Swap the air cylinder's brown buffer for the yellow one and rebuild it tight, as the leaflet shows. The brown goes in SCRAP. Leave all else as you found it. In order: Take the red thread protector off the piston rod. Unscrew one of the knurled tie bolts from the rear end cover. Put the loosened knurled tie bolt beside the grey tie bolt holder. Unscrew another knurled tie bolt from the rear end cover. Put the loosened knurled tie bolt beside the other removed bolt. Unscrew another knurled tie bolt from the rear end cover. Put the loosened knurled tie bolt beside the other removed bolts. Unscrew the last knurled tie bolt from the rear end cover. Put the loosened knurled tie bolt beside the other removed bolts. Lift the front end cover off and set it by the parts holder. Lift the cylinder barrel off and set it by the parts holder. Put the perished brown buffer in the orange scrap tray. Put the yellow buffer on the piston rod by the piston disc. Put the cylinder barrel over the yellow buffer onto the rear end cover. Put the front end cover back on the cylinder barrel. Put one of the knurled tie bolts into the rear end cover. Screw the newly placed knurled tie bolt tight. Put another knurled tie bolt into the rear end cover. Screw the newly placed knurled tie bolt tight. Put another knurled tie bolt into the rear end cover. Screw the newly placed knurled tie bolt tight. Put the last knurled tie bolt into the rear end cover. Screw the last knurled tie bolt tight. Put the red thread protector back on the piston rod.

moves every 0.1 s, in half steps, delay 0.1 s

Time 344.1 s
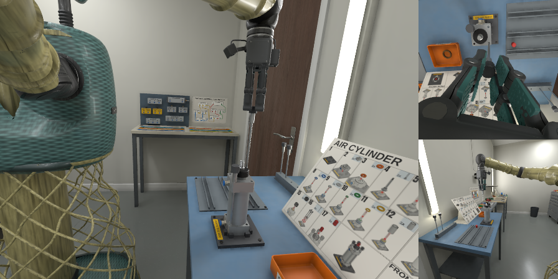C513 R528504375501600498522502598017e449466288

R499508502
R499504502
hold
hold
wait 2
R499514502
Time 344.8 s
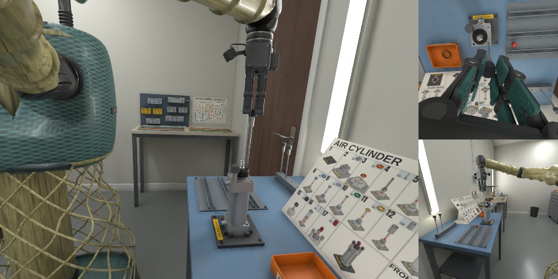C513 R528506375501600498522502598017e449467288

R497534500
R498560499
R500576500
R500582500
R499582502
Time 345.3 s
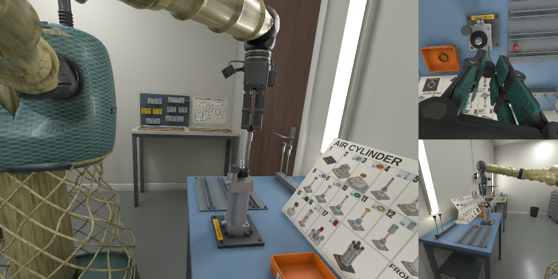C513 R528518375501600498522502598017e449471287

R499566502e499528494
R499548502
R499532502
R499522502
R499516502
